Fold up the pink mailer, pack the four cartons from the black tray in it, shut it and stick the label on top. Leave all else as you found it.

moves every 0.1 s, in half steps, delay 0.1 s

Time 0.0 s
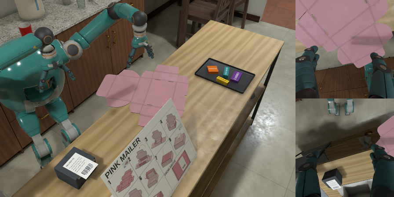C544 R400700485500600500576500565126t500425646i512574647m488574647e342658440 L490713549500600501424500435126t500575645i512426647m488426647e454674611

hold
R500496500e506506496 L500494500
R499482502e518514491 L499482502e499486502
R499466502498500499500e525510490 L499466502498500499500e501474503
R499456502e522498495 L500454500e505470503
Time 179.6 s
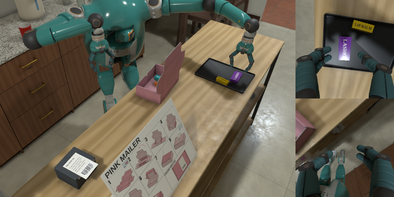C544 R444710530506598484407500464060t500461646i512538647m488538647e369670523 L629732564491598485412500548067t500542646i512458647m488458646e589672632

L505550498
L503542499
L500536500t500496500i500504500m500504500
L500526500t500495500i500505500m500505500
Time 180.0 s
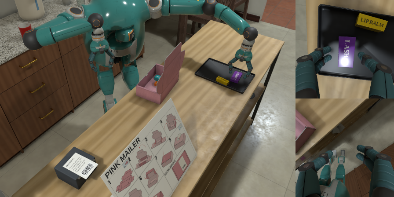C544 R444710530506598484407500464060t500461646i512538647m488538647e369670523 L630744563491598485412500548067t500542646i512459647m488459646e589676630

L498516499t500495500i500505500m500505500
Lt500495500i500505500m500505500
L500502500t500495500i500505500m500505500
Lt500495500i500505500m500505500
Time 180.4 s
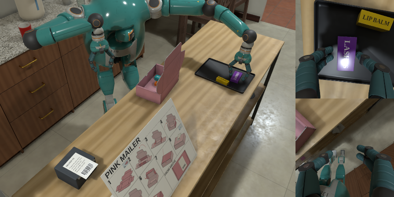C544 R444710530506598484407500464060t500461646i512538647m488538647e369670523 L629747563491598485412500548055t500536646i512464647m488464646e589678630

Lt500495500i500505500m500505500
Lt500495500i500505500m500505500
Lt500494500i500505500m500505500
Lt500494500i500505500m500505500
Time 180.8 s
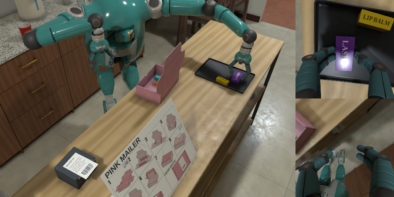C544 R444710530506598484407500464060t500461646i512538647m488538647e369670523 L629747563491598485412500548043t500531646i512470647m488470646e589678630

Lt500498499i500501499m500501500
Lt500495498i500504499m500503499
Lt500492497i500506498m500506498
Lt500490498i500507499
Lt500491498i500508499m500507499
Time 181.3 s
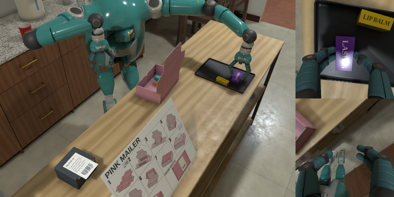C544 R444710530506598484407500464060t500461646i512538647m488538647e369670523 L629747563491598485412500548041t500529645i512471647m488471646e589678630

hold
hold
Li500507498
hold
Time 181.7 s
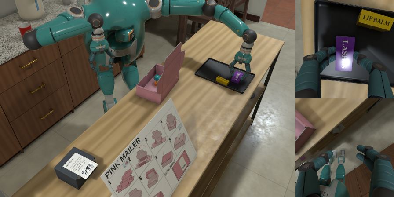C544 R444710530506598484407500464060t500461646i512538647m488538647e369670523 L629747563491598485412500548040t500528645i512471647m488471646e589678630

hold
L500470500
L497442501
L481436511504492497500
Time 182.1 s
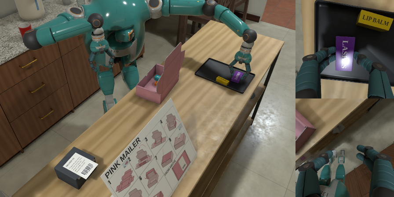C544 R444710530506598484407500464060t500461646i512538647m488538647e369670523 L629745563491598485412500548040t500528645i512471646m488471646e589677630

L462446523509484496500
L441454533511476492500
L423460542513468491500
L415464545512466490500
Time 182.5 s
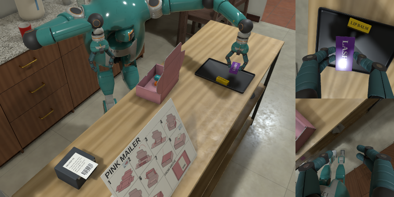C544 R444710530506598484407500464060t500461646i512538647m488538647e369670523 L622732568497599489408501538040t500528645i512471646m488471646e588668640

L412468543511468492500
L410470542509468491500
L409472539509468491500
L408472537506468492500
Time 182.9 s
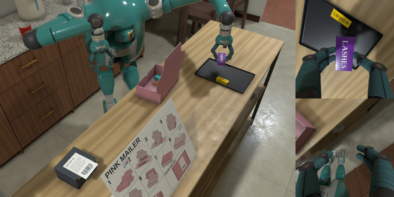C544 R444710530506598484407500464060t500461646i512538647m488538647e369670523 L603725578507600497401508514040t500528645i512471646m488471646e586660652

L407474534504468493500
L404476531504468493500
L402478527504470493500
L400480522501470494500
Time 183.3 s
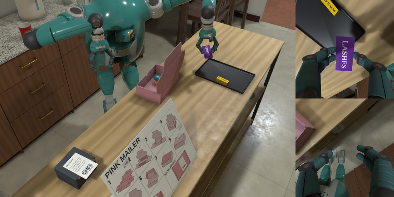C544 R444710530506598484407500464060t500461646i512538647m488538647e369670523 L582719586515599503402515490040t500528645i512471646m488471646e584657657

L399484514501468494500
L399486506498468495500e512510441
L398488498496468496500e510510422
L398490489496468496500e507508401
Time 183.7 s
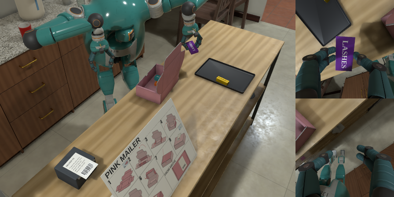C544 R444710530506598484407500464060t500461646i512538647m488538647e369670523 L560715589520598506408521468040t500528645i512471646m488471646e585658650

L401494480495466497500
L406498464492466498500
L411502454492468498500
L419504444491470500500
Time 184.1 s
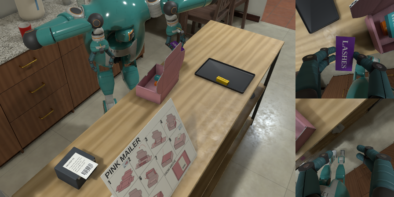C544 R444710530506598484407500464060t500461646i512538647m488538647e369670523 L539713584522597506419522445040t500528645i512471646m488471646e585660625

L426508434488472501500e459502395
L435512423487476503500
L444514416487478504500
L454516412487478504500
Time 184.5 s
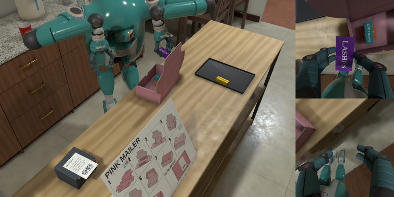C544 R444710530506598484407500464060t500461646i512538647m488538647e369670523 L524715572522598504431518430040t500528645i512471646m488471646e576662600

L461516412488480505500
L465518409488482505500
L471518405488484505500
L477520403488486505500
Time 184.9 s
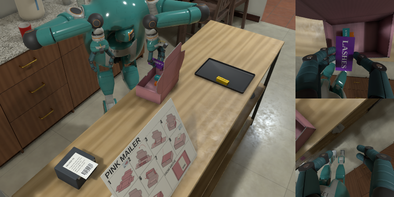C544 R444710530506598484407500464060t500461646i512538647m488538647e369670523 L513719549518598498444508417040t500528645i512471646m488471646e567666586

L482518411488488505500
L489512445492492503500
L497504483
hold
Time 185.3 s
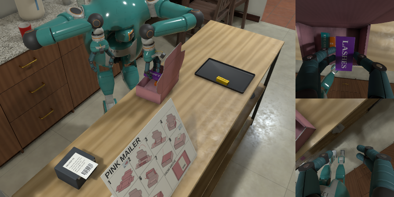C544 R444710530506598484407500464060t500461646i512538647m488538647e369670523 L508722532516599493452501412040t500528645i512471646m488471646e560669579

hold
L506532496
L509562491
L511574492
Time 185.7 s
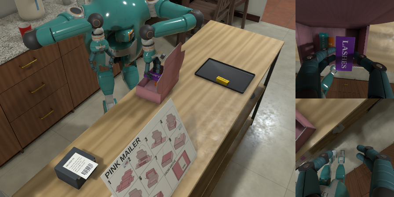C544 R444710530506598484407500464060t500461646i512538647m488538647e369670523 L509725531515598492452500412040t500528645i512471646m488471646e561671579

L511570492
L508564493
L507554495e502522501
L504540497
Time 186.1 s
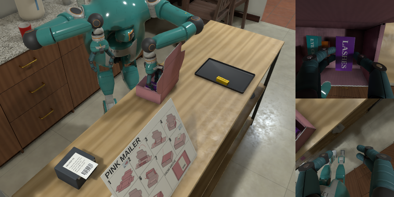C544 R444710530506598484407500464060t500461646i512538647m488538647e369670523 L511741529515599492452501412040t500528645i512471646m488471646e561679579

L500530500t500494499i500505499m500505499
L500516500t500498500i500502500m500502500
Lt500501500i500499500m500499500
Lt500502500i500498500m500498500
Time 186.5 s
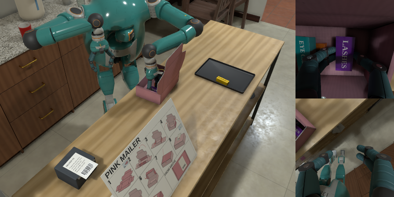C544 R444710530506598484407500464060t500461646i512538647m488538647e369670523 L512747529516598492452501412040t500529646i512471646m488471646e561682579

Lt500503500i500497500m500496500
Lt500504500i500496500m500496500
Li500497500m500496500
Lm500496500
Lt500502499
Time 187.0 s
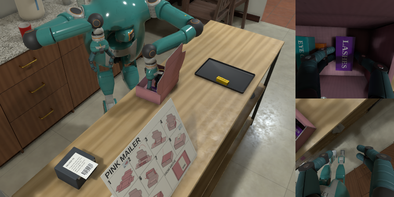C544 R444710530506598484407500464060t500461646i512538647m488538647e369670523 L512748529516598492452501412048t500532646i512468647m488468647e561682579

Lt500502499m500497500
hold
hold
hold
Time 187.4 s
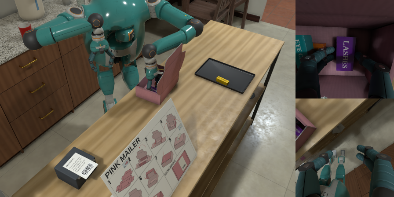C544 R444710530506598484407500464060t500461646i512538647m488538647e369670523 L512747529515598492452500412052t500535645i512467647m488465646e561682579

L498496499m500499500
L498488499
L496464503m500501500
L494438504m500502500
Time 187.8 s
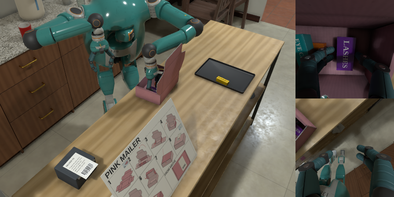C544 R444710530506598484407500464060t500461646i512538647m488538647e369670523 L511746529515598492452500412053t500535645i512467647m488464646e561681579

L491420504t500500501
L491416509t500497501i500502500m500504500
L498426530t500498500m500502500
L509440554t500494499i500506499m500504499
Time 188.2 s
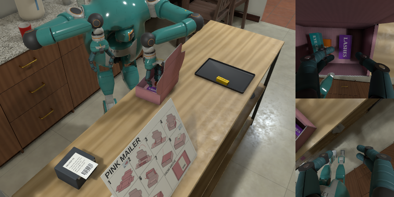C544 R444710530506598484407500464060t500461646i512538647m488538647e369670523 L510730530515598492452500412051t500535646i512467647m488466646e561673579

L521456575t500498500i500501500m500501500
L530466589502502501500t500496500i500503500m500503500
L536468594502504501500t500501501i500499501m500500501
L539468591i500499500e549468576
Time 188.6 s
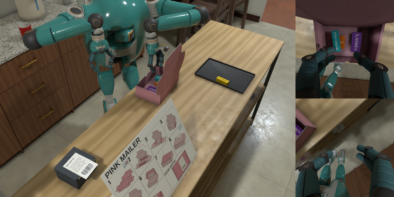C544 R444710530506598484407500464060t500461646i512538647m488538647e369670523 L514719546515598492451500413044t500531645i512470646m488469646e569667588

L546470588502502501500t500502500
L549468585502504501500
L558470580502504501500
L565472575502504501500
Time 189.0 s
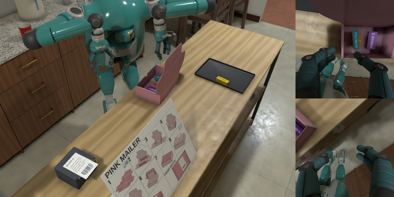C544 R444710530506598484407500464060t500461646i512538647m488538647e369670523 L523712566514599491449500414046t500532646i512469646m488469647e580661607

L574476566502504501500
L581478556503504499500
L590484545501504498500
L597492530500504500500
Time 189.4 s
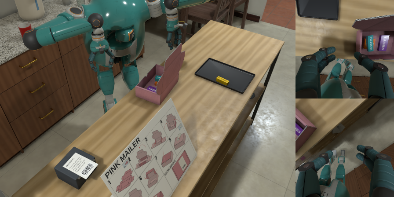C544 R444710530506598484407500464060t500461646i512538647m488538647e369670523 L539706581514599491447500415046t500532645i512469646m488469647e586657636

L601500512500506500500
L604508498501506498500
L600518483501504498500
L596526469499504497500
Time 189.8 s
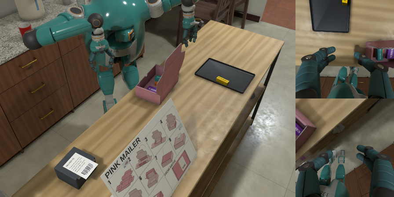C544 R444710530506598484407500464060t500461646i512538647m488538647e369670523 L561706585513599491443500418046t500532645i512469646m488469647e583655658

L590532458499506497500
L585536451
L579540445498504499500
L572542440498504499500
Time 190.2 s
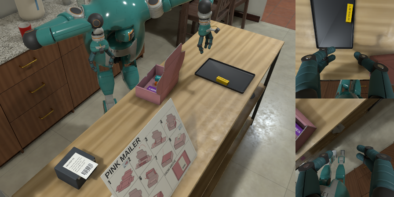C544 R444710530506598484407500464060t500461646i512538647m488538647e369670523 L582713576513599491441500419046t500532645i512469646m488469647e584657655

L568546436499504497500e513524442
L565548432
L562546430499504497500
L554546436
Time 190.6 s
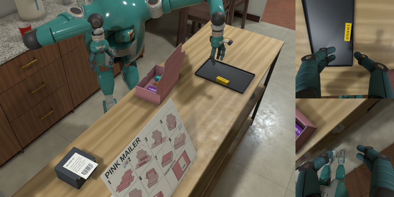C544 R444710530506598484407500464060t500461646i512538647m488538647e369670523 L598723563513599490439500421046t500532645i512469646m488469647e587663643

L532528458
L509510482
L499500497
L497500501498500499500
